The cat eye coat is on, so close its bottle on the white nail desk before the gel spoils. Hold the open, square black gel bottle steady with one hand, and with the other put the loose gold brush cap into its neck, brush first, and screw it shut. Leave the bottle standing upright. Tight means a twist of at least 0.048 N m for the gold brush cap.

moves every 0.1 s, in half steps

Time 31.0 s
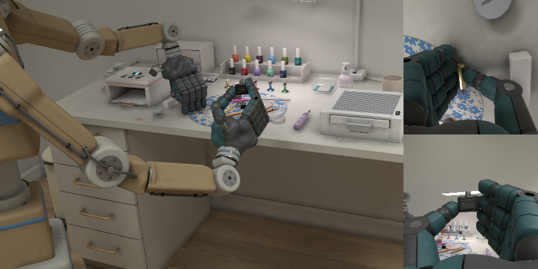C523 R516627612528440575593496463031t500466680i543523684m514523684r486523684l457523684e430631527 L467674725516597482437524573014t500500673i543460687m514460687r486460687l457460687e394597683

hold
L492508494t500501501
L492504494
L492500494
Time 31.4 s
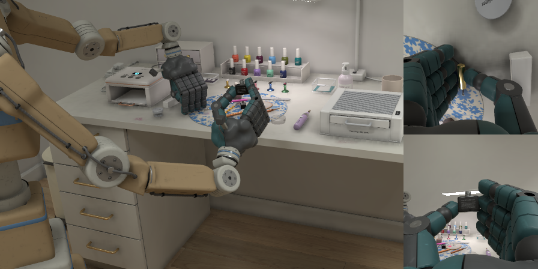C523 R516627612528440575593496463031t500466680i543523684m514523684r486523684l457523684e430632527 L467674725516597482437524573014t500501674i543461687m514461687r486461687l457461687e394597683

L492492496
L492480496t500499499
L494466494i500502500m500502500r500502500l500502500
L494454494
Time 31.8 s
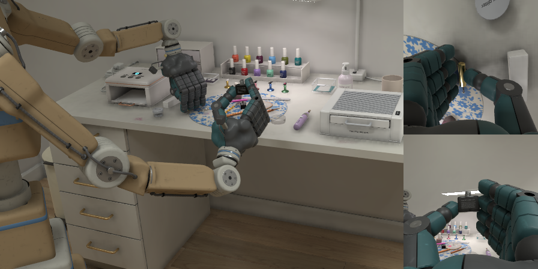C523 R516627612528440575593496463031t500466680i543523684m514523684r486523684l457523684e429632527 L467671725515597483436523574012t500500674i543463687m514463687r486463687l457463687e392599684

L494452496
L497458497
L496468495
L496480495
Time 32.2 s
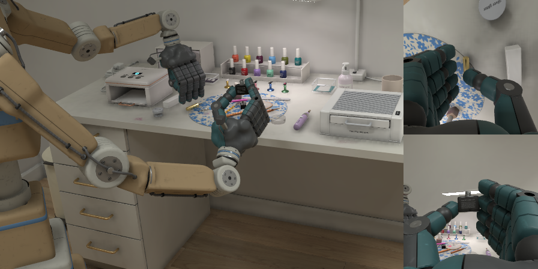C523 R516627612528440575593496463031t500466680i543523684m514523684r486523684l457523684e429632527 L466664725515598484436522574011t500500673i543463687m514463687r486463687l457463687e390598686

hold
hold
hold
hold
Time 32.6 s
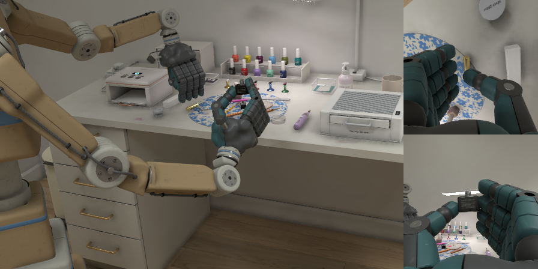C523 R516627612528440575593496463031t500466680i543523684m514523684r486523684l457523684e429632527 L466662725515598483436522574011t500500673i543463687m514463687r486463687l457463687e390598686

L498494494
hold
hold
L496496495
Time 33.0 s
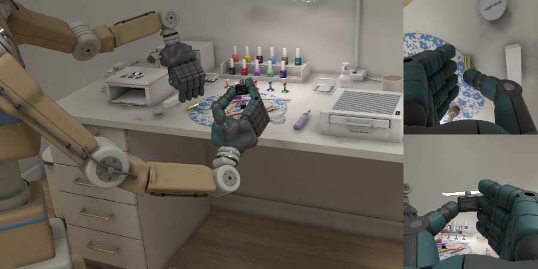C523 R516627612528440575593496463031t500466680i543523684m514523684r486523684l457523684e429632527 L467662725515597483436522574011t500500673i543463687m514463687r486463687l457463687e390598686

hold
hold
Li500497499m500497499r500497499l500497499
hold
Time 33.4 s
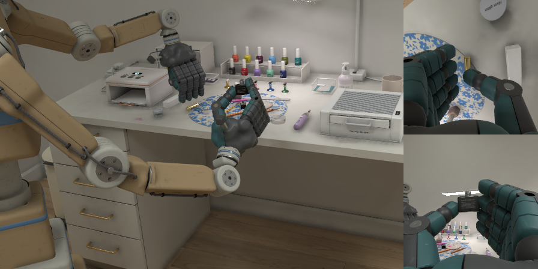C523 R516627612528440575593496463031t500466680i543523684m514523684r486523684l457523684e429632527 L467662725515597483436522574011t500500673i543463687m514463687r486463687l457463687e390598686

hold
Li500497499m500497499r500497499l500497499
Li500497499m500497499r500497499l500497499
hold
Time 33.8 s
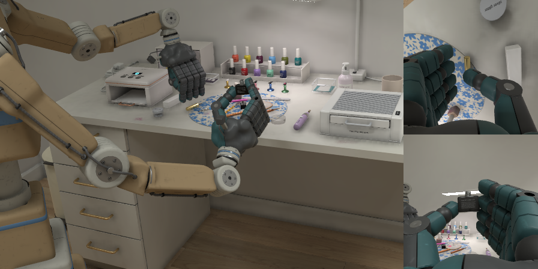C523 R516627612528440575593496463031t500466680i543523684m514523684r486523684l457523684e429632527 L467662725515597483436522574015t500500673i543459686m514459686r486459686l457459686e390598686

Li500497499m500497499r500497499l500497499
Li500497499m500497499r500497499l500497499
Li500497499m500497499r500497499l500497499
Li500497499m500497499r500497499l500497499
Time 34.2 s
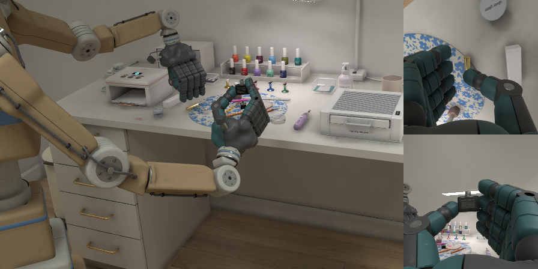C523 R516627612528440575593496463031t500466680i543523684m514523684r486523684l457523684e429632527 L467662725515597483436522574018t500500673i543456685m514456685r486456685l457456685e390598686

hold
Li500498499m500498499r500498499l500498499
L497496497
L497508497
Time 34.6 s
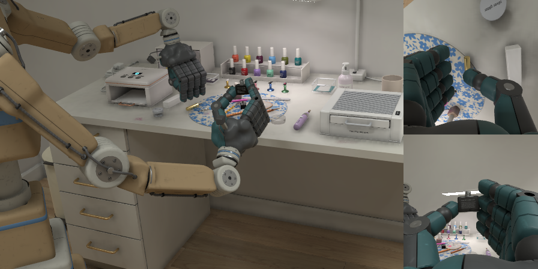C523 R516627612528440575593496463031t500466680i543523684m514523684r486523684l457523684e429632527 L467663725515597483436522574020t500500673i543454684m514454684r486454684l457454684e390598686

L497520497499500498500
L495534497497498497500
L495540497
L496534495
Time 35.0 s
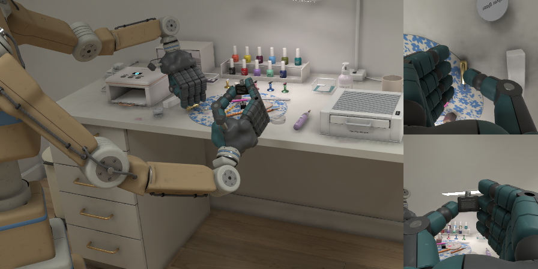C523 R516627612528440575593496462031t500466680i543523684m514523684r486523684l457523684e429632527 L466671725516597481436524573021t500500673i543454684m514454684r486454684l457454684e391599685

L498520494
L498510494
L496504493
hold
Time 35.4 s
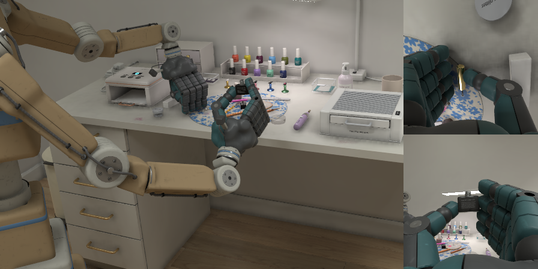C523 R516627612528440575593496462031t500466680i543523684m514523684r486523684l457523684e429632527 L467675725516597482436524573021t500500673i543454684m514454684r486454684l457454684e393599684

hold
L496496495t500501501
Lt500502501
L496496495i500506501m500506501r500506501l500506501
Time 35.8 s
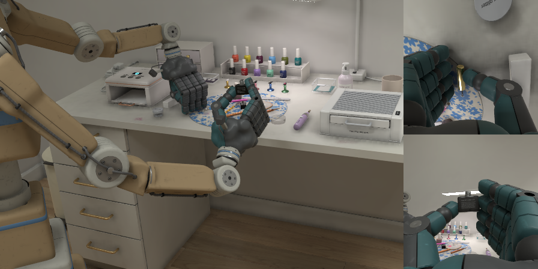C523 R516627612528440575593496463031t500466680i543523684m514523684r486523684l457523684e429632527 L467675725516597482436524573020t500499673i543454684m514454684r486454684l457454684e393598684

Lt500503502i500504502m500504502r500504502l500504502
Lt500504502i500504502m500504502r500504502l500504502
Li500504502m500504502r500504502l500504502
Lt500505502i500505501m500505501r500505501l500505501
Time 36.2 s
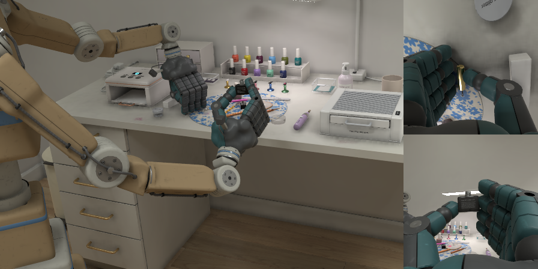C523 R516627612528440575593496463031t500466680i543523684m514523684r486523684l457523684e430632527 L467675725516597482436524573016t500500673i543458686m514458686r486458686l457458686e393598684

Lt500505503i500506501m500506501r500506501l500506501
Li500506501m500506501r500506501l500506501
Li500506501m500506501r500506501l500506501
Lt500502501i500506500m500506500r500506500l500506500
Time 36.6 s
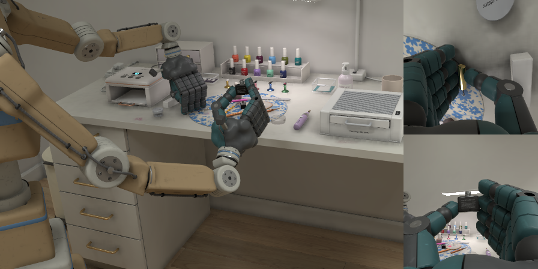C523 R516627612528440575593496462031t500466680i543523684m514523684r486523684l457523684e430632527 L467674725516597481436525573013t500502674i543463687m514463687r486463687l457463687e393598684

Lt500500501i500507500m500507500r500507500l500507500
Lt500498499
Lt500496498m500504500r500504500
Lt500497498m500501500r500501500
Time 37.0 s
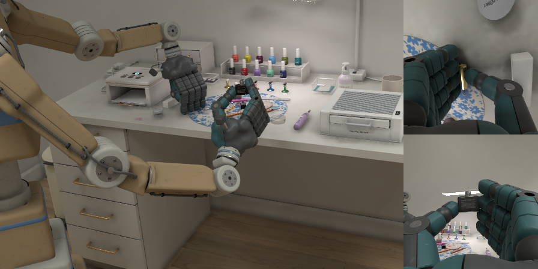C523 R516627612528440575593496462031t500466680i543523684m514523684r486523684l457523684e430632527 L467674725517597481436525573009t500502675i543468687m514468687r486468687l457468687e393598684

Lt500496497
Lt500495496
Lt500494496
Lt500495496
